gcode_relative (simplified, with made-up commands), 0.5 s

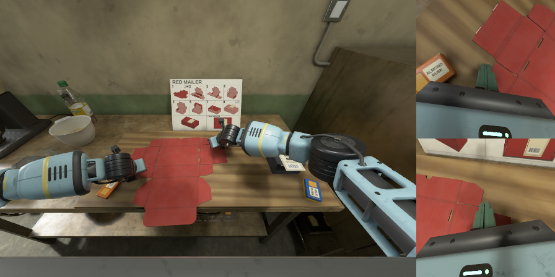R 666 -31 910, 59 28 -75, 43 -90 0, 1. L 481 322 908, 48 24 -84, 44 -90 0, 0. Base. Head 0 42. Camera 124 1 1428, 74 0 -67, 0 -100 0

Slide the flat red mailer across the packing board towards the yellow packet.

T1 G91 G1 X-29.0 Y-46.5 Z-0.1 A0.0 B0.2 C-0.4 S5.2
T2 G91 G1 X-28.5 Y-46.1 Z0.0 A0.0 B0.0 C0.0 S4.9
